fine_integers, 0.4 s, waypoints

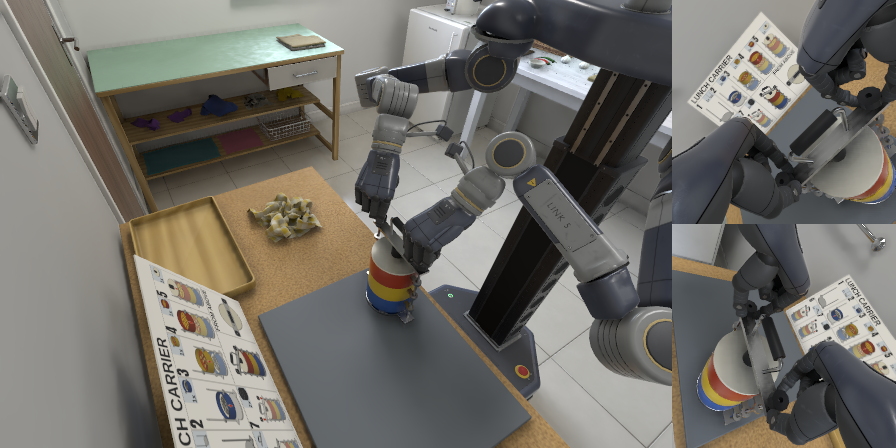R 424 -107 209, 0 -1 -100, 73 69 -1, 11, tips 15 26 124, 16 60 126, 6 44 67, -10 42 59, -22 41 54. L 427 22 209, 1 5 -100, -98 20 0, 5, tips 18 -30 124, 16 -54 126, 7 -45 68, -10 -41 61, -22 -41 55. Base. Camera 782 318 707, -37 -62 -69, -87 49 2
42368,-10709,20872,12424,28854,-89,1123,1511,2571,12432,1552,6001,12552,638,4387,6656,-1034,4156,5874,-2166,4064,5379,42727,2228,20922,-19561,24063,490,495,1789,-2979,12353,1632,-5440,12580,652,-4506,6785,-975,-4126,6114,-2163,-4057,5510,0,0,0

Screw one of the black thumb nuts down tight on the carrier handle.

42362,-10702,20905,12413,28855,-93,0,1456,3191,12314,1641,5320,12353,629,4380,6636,-1056,4184,5841,-2125,4056,5378,42705,2264,20911,-19561,24053,510,0,1489,-4379,11953,1901,-3795,11985,652,-4506,6918,-975,-4132,6188,-2143,-4059,5534,1,-6,-1
